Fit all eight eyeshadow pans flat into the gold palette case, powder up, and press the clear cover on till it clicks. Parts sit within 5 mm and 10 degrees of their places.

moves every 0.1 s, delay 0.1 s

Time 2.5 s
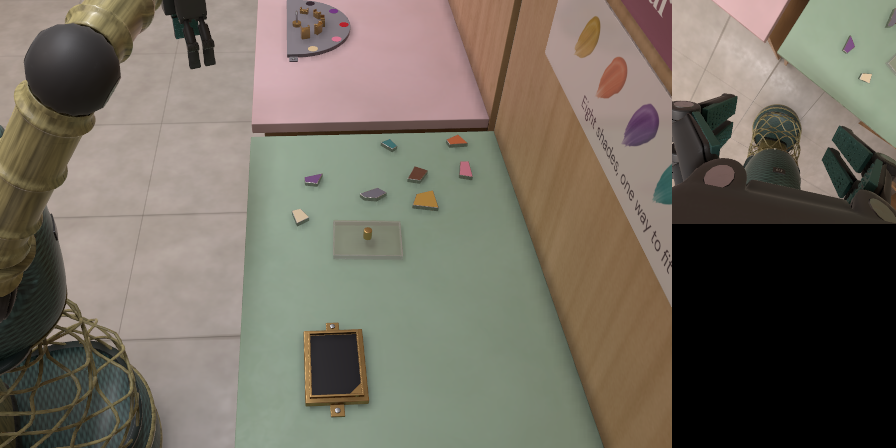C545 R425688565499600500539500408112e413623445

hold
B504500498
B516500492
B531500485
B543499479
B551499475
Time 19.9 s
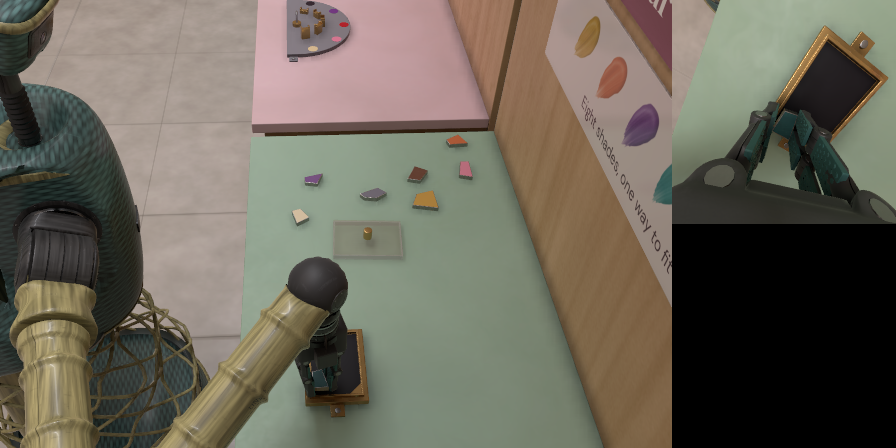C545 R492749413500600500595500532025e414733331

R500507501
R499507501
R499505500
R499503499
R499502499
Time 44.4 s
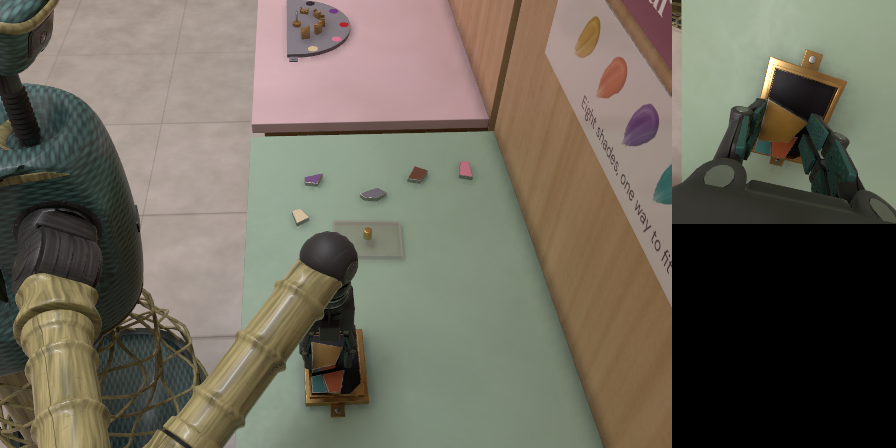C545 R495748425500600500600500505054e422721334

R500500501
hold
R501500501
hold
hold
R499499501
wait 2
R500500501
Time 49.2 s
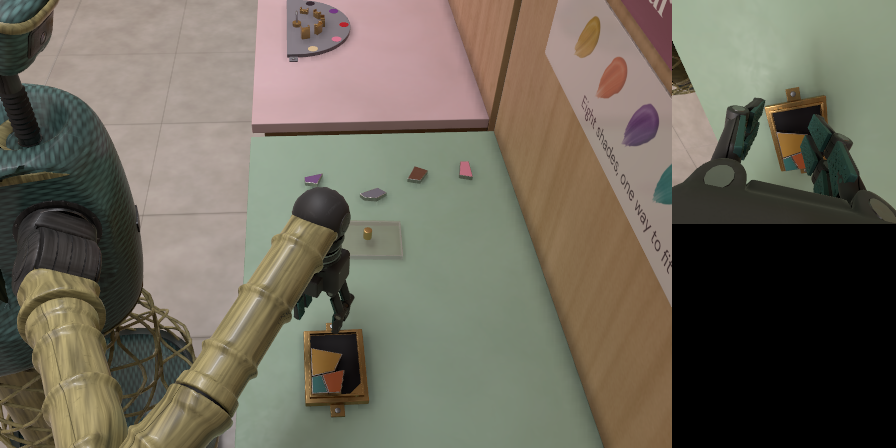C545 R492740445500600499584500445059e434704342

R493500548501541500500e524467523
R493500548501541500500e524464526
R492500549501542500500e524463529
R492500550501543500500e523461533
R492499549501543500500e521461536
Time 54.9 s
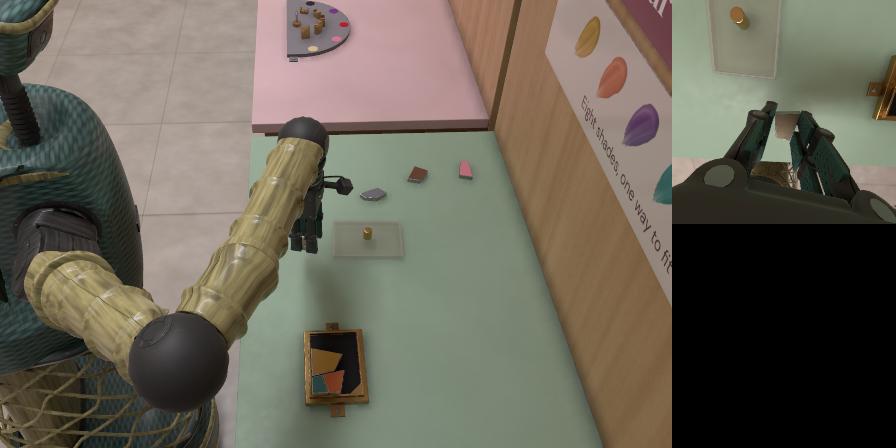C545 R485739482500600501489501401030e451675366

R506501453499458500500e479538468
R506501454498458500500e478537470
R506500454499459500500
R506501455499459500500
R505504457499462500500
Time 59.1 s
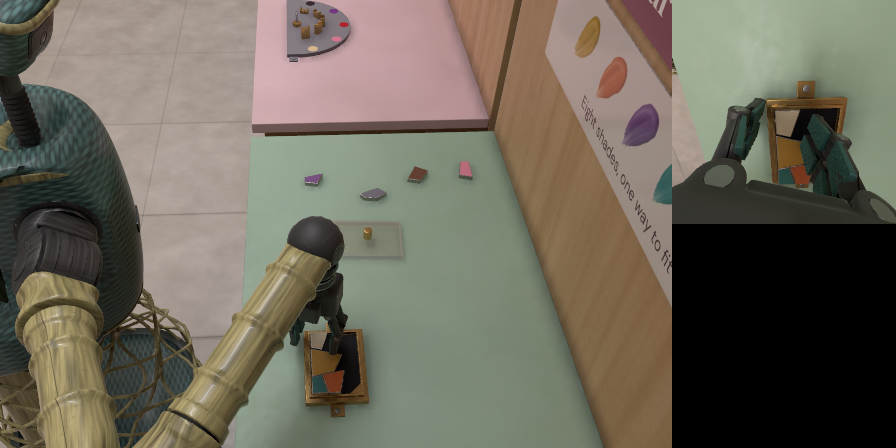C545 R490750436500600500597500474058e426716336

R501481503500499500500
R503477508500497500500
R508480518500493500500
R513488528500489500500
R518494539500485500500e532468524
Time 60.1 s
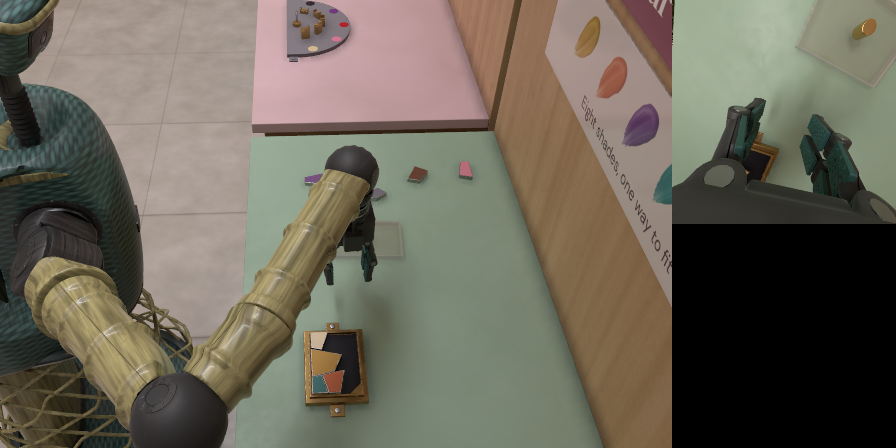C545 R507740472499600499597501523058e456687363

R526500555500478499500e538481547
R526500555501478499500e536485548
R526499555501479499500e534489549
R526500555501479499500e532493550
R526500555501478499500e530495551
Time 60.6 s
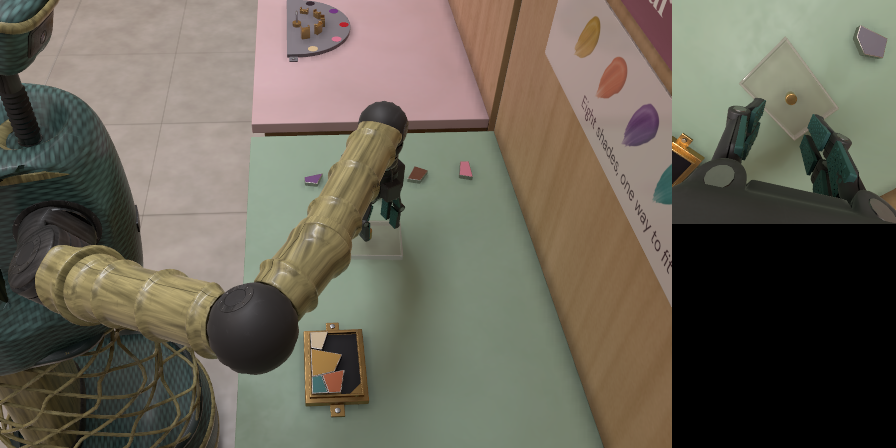C545 R519740499499600499582501557058e472679385

R526499555500478499500e528497552
R526499555500478499500e526499553
R526500555501478499500e524502553
R527501555501478499500e522505555
R526503554500479499500e520508555
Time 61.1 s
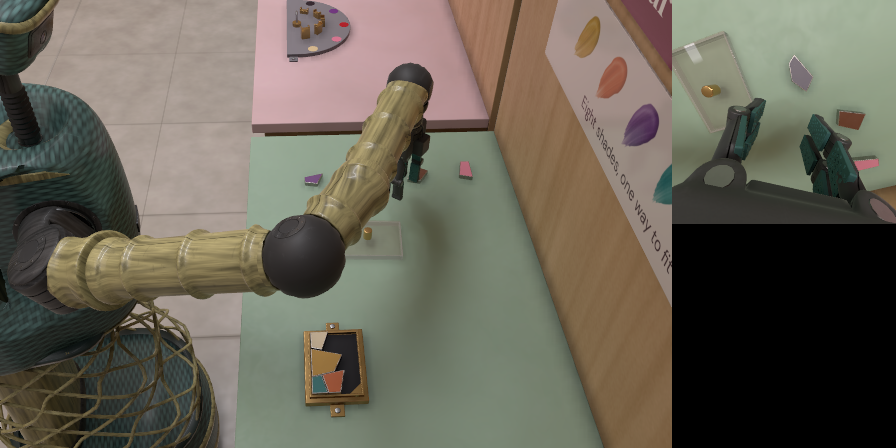C545 R533740530499600499552501585058e487678415

R524507551500480499500
R521512543501483499500
R516516531501487499500
R511518521501491499500
R505514510e506511510
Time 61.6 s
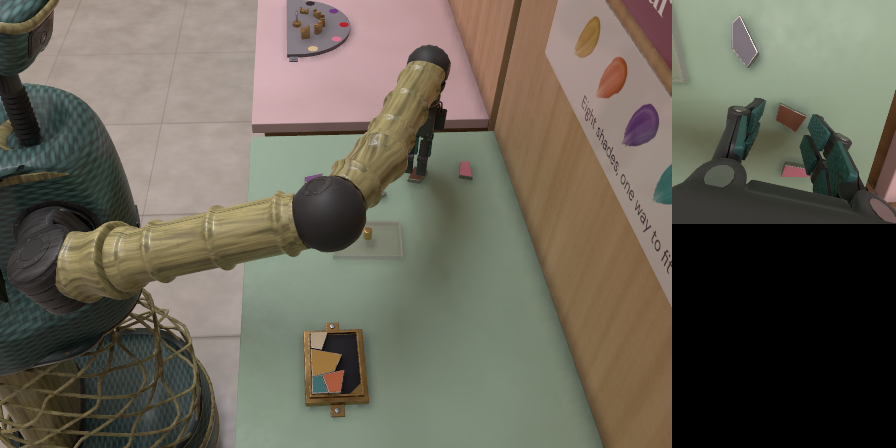C545 R544747553499600499523501597058e495683442

R502508503500499499500
hold
R500501500
hold
hold
hold
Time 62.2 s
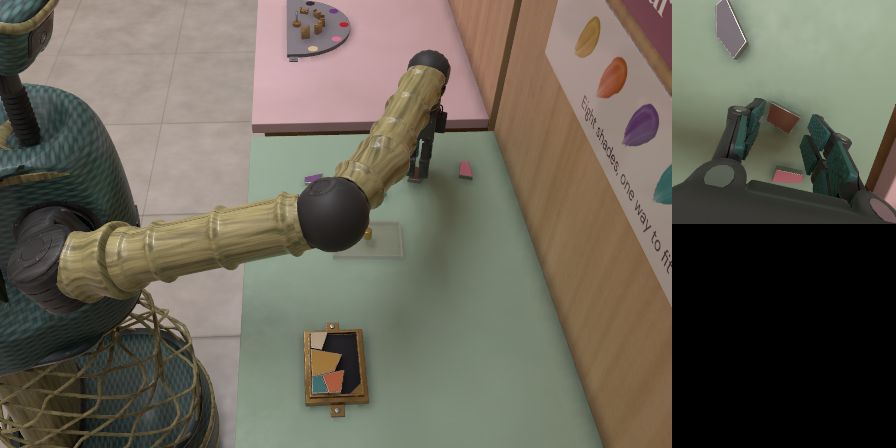C545 R545750555500600500520500598058e497686445

hold
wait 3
R500504500
R500508500
R501510500
R501508500500501500500
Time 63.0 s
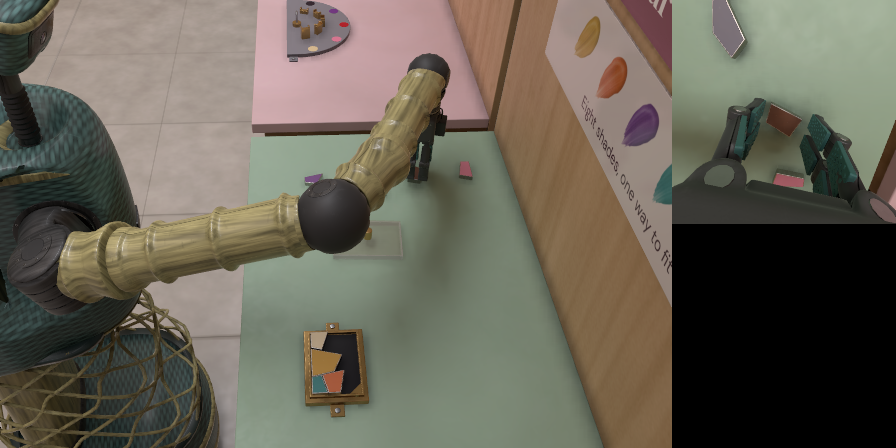C545 R545752555500600500520500598058e497687444

R500507500
R499506500
hold
R500501500
hold
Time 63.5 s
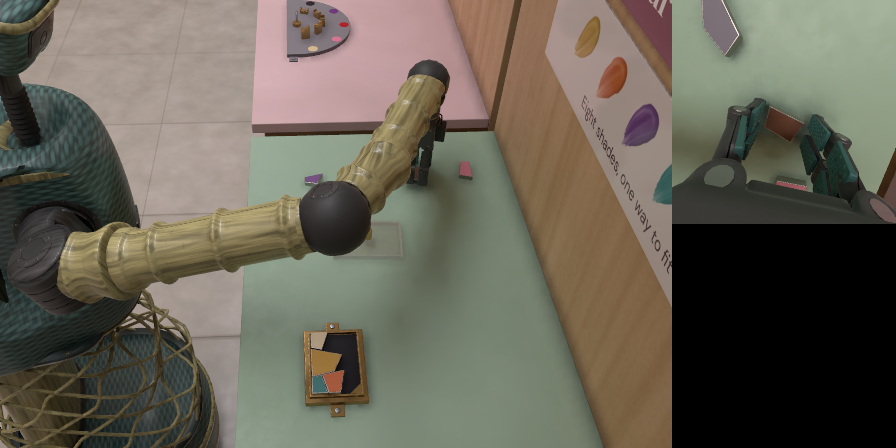C545 R545755555500600500521500598058e497688444

hold
R500500500500500500484
hold
hold
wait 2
R499500500500500500493
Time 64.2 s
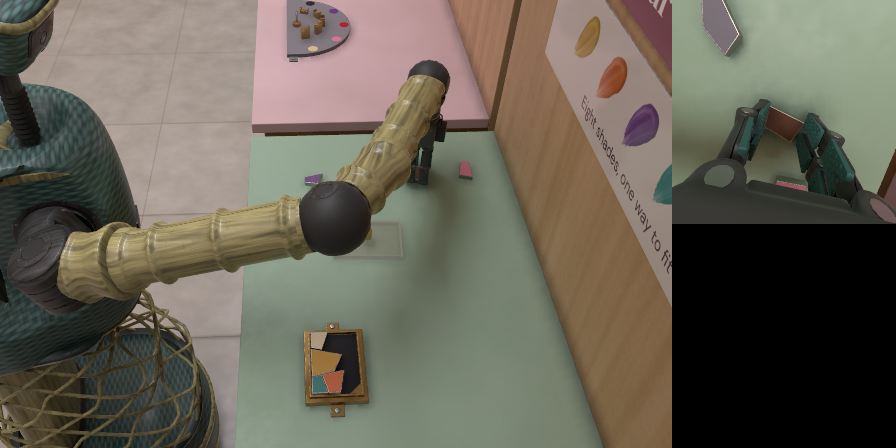C545 R545755555500600500521500598047e497688444

R499500500500500500504
hold
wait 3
R500494501
R500488500
R498478497500502500500e497493496
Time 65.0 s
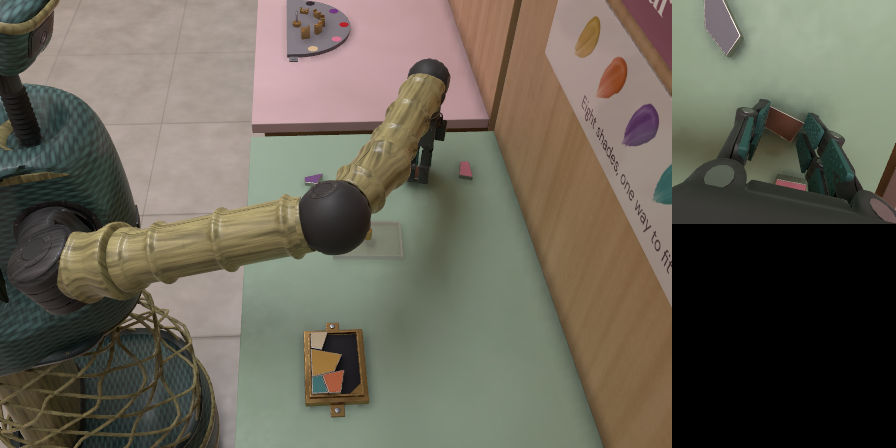C545 R545754555500600500521500598047e497687444

R497471493500505500500e495490492
R493471483500512500500
R488476473500519500500
R484485461500527500500e486485460
R481493451500533500500e483488449
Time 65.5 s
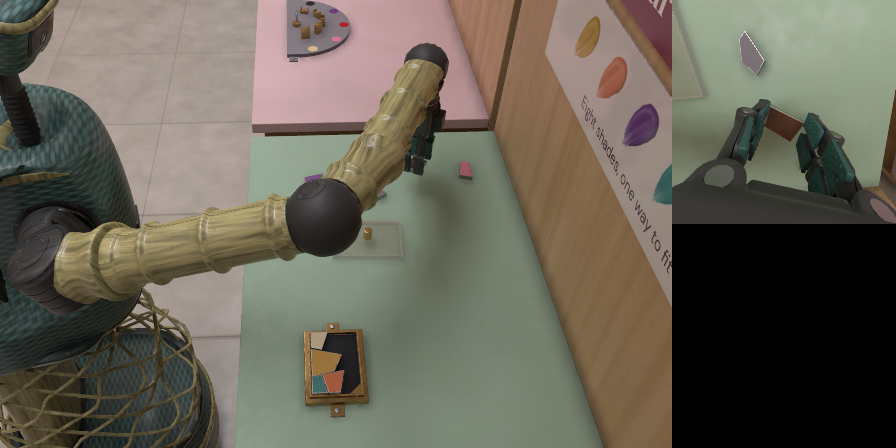C545 R540740543501600500549500587047e492679432

R479498446500537501500e481491446
R478499445500538501500e478491447
R477500445500538501500e475492448
R477500445500538501500e473494449
R478500444500539501500e471497449
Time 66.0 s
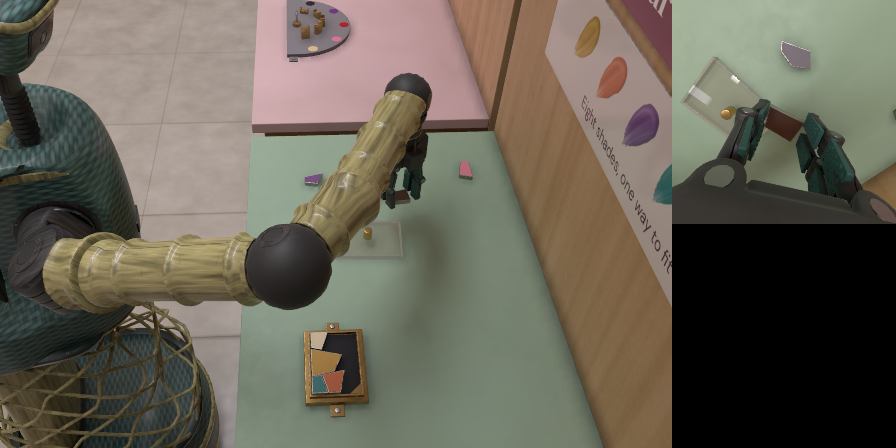C545 R530739515501600501591499541047e482675408

R478500444499539501500e469499450
R477500444499539501500e468502452
R477500445499538501500e466505452
R477500445500538501500e464509453
R478500445500539501500e463513454
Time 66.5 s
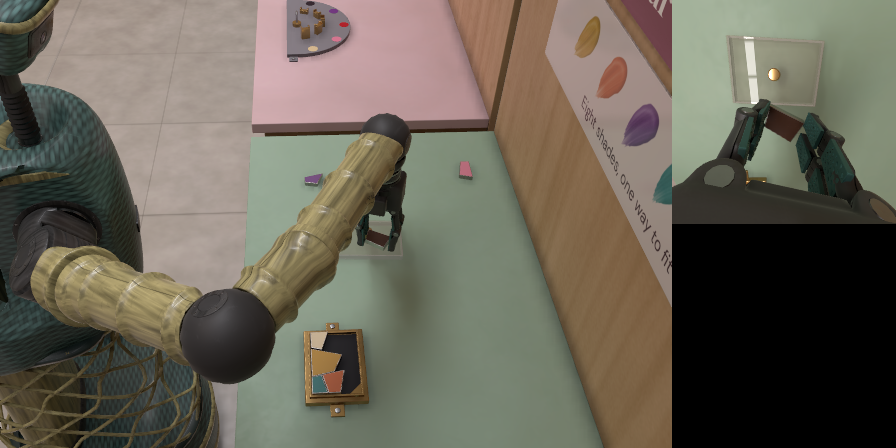C545 R518739485500600501595500469047e465675379

R478500444499539501500e462518454
R478500445499538501500e461522456
R478500446499538500500e461527458
R478501445499538501500e461533460
R480505450499535501500e465536465
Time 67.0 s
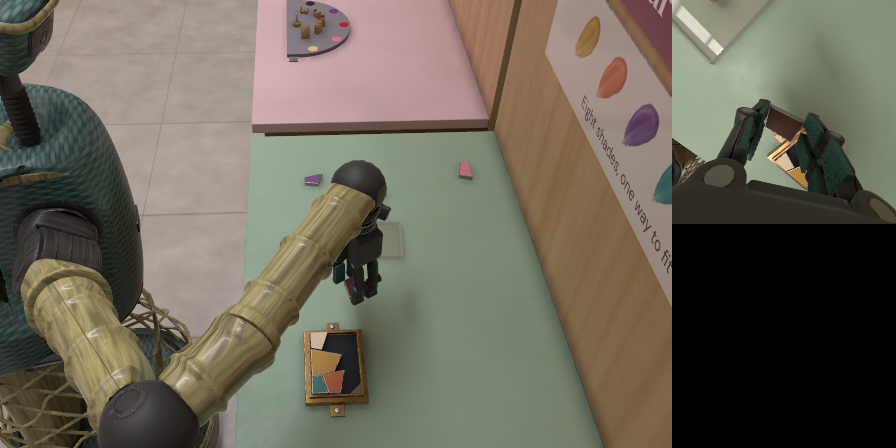C545 R506739454501600501549501413047e443687354

R483510457499531501500
R487514468499523501500
R491516479499515501500
R496513489499508500500
R498508496499503500500
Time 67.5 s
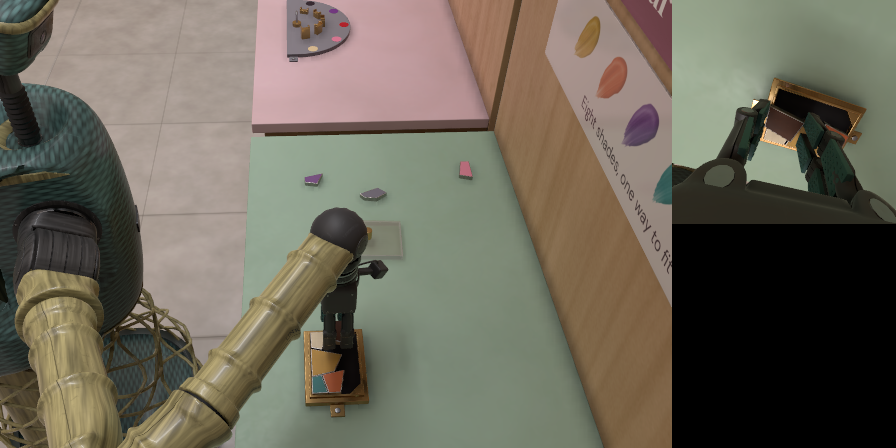C545 R499747435500600501506501400047e428707339

R499503500
hold
hold
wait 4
R500501501
R499503502
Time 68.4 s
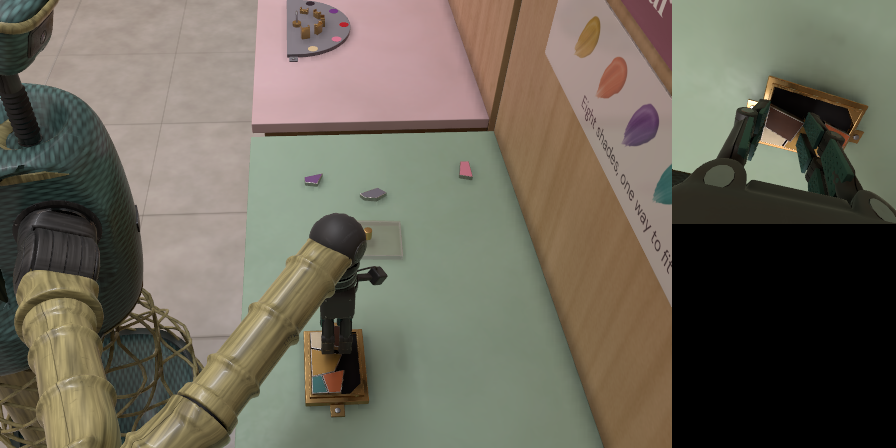C545 R499747434500600500505500400047e428707339

R499504502
R499505500
R499503499
R499501499
R499501500
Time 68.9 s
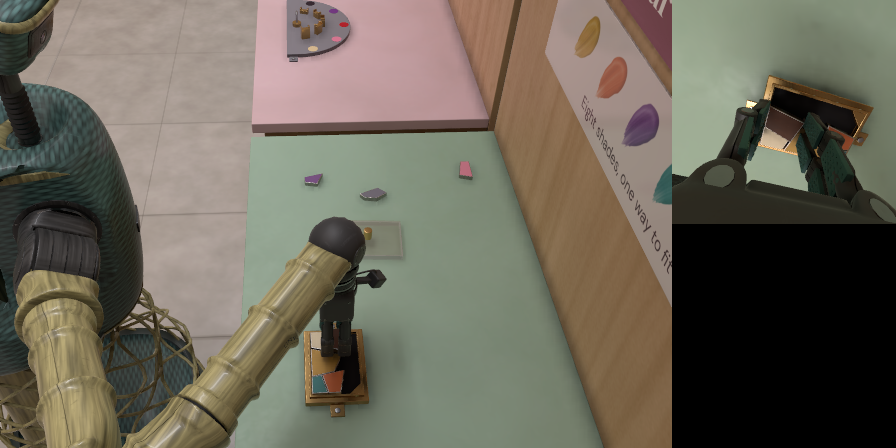C545 R498750434500600500505500400047e428708338

R499502500
R499502500
hold
R499500501
hold
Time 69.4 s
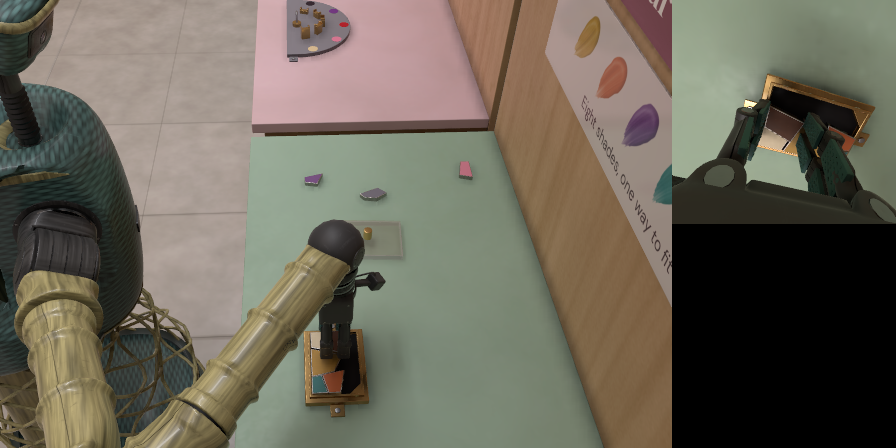C545 R498751434500600500505500400047e427709338

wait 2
R499499501500500500510
R499499501500500500506
hold
R500500500
hold
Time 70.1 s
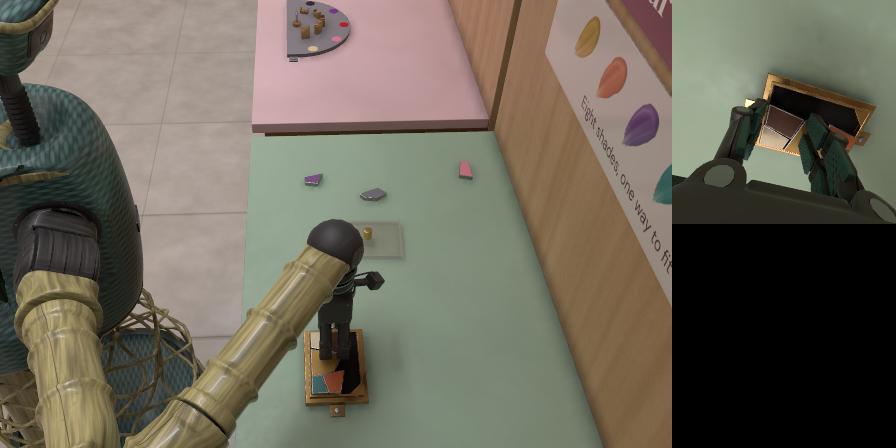C545 R498751434500600500505500400053e427709338

hold
hold
R500494501
R500488501
R500481504
R502477509500499500500
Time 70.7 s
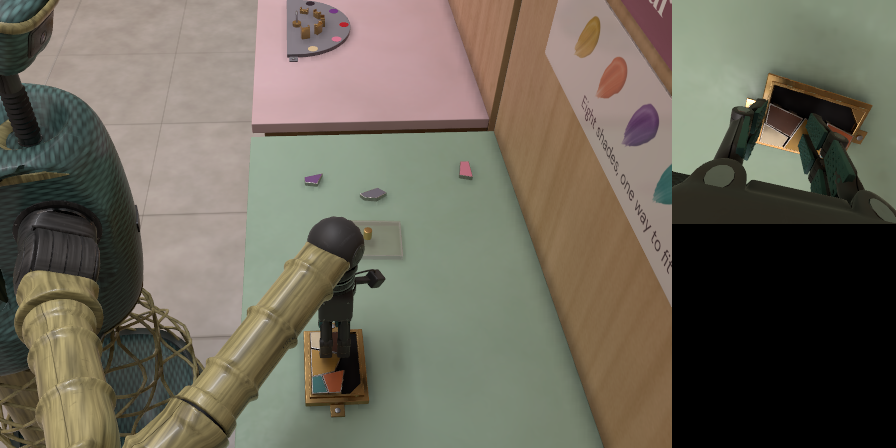C545 R498748434500600500505500400053e427708338

R504480519500497500500
R507488531500496500500
R510494543500495500500e527462526
R512497553500494500500e534459535
R513500558500493499500e536459540
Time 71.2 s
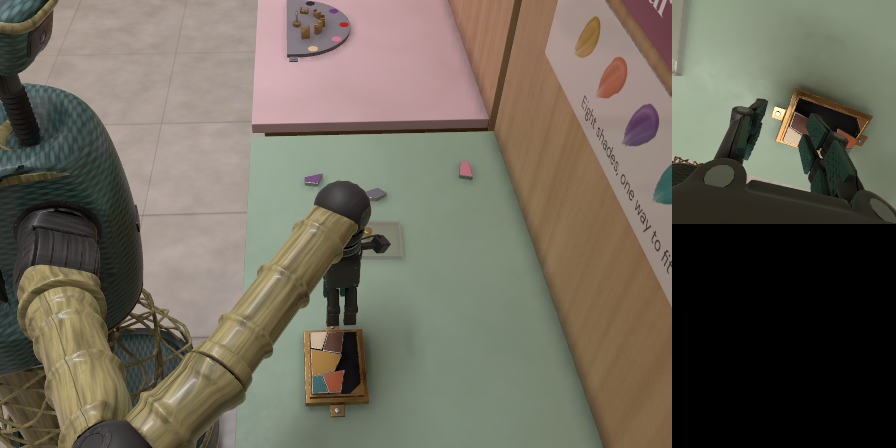C545 R501740448500600500511500401053e436692347

R514500561500492499500e537462544
R514499561501492500500e537467547
R514500561501493500500e535471549
R514500560501493499500e533475550
R513500561501492499500e533480552
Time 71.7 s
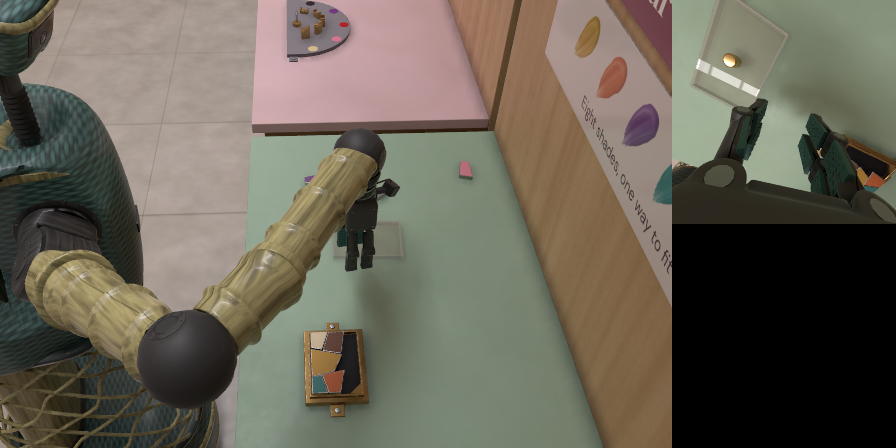C545 R509740484499600499526500403053e460669378

R514499561501492499500e531484553
R515500561501493500500e529487554
R514501560501493500500e527491555
R514502560501492499500e525494554
R513507555501493499500e523499551
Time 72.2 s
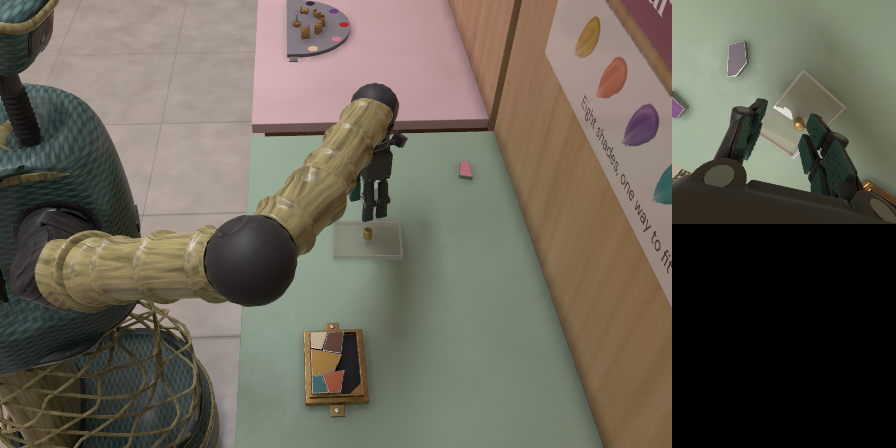C545 R516740517499600500540500408053e475662409

R511512547501494499500e520503543
R508517535501496499500e517507533
R506518524501497500500
R503513512
R501508503
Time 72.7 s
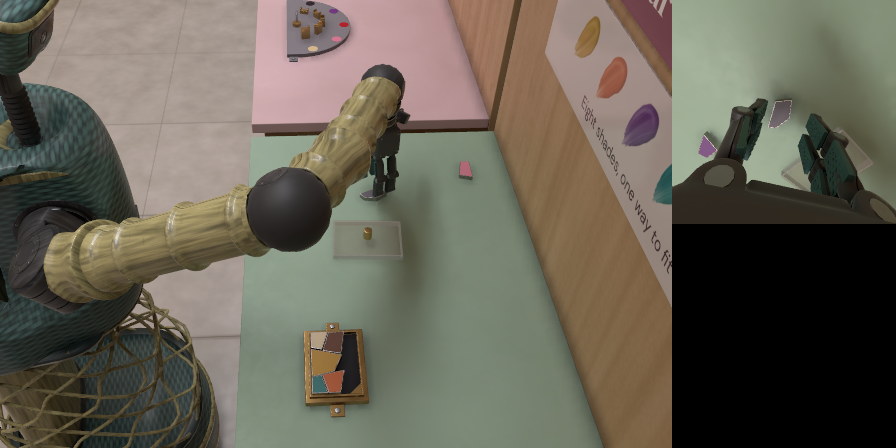C545 R520747537499600500548500412053e482664425

R500503500500500499500
R500501500
hold
hold
hold
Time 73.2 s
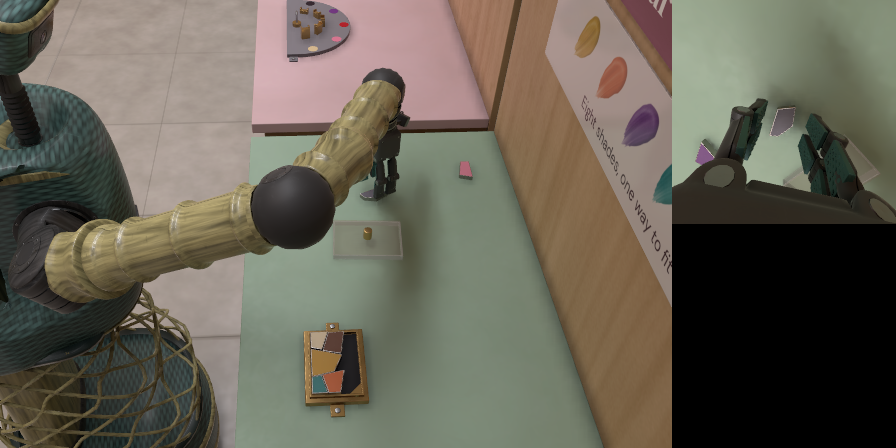C545 R520750538500600500548500412053e483665426

hold
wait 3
R500504500500500500487
R500509500
R500511500500501500500
R500510500
